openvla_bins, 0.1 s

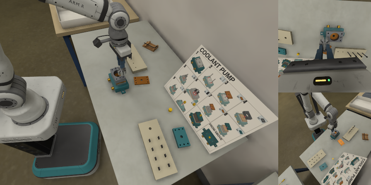R -83 -132 674, -4 56 83, -53 -72 46, 11. Base. Camera 693, 5 -56 -83

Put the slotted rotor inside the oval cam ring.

122 124 140 128 127 127 0 128 128 128
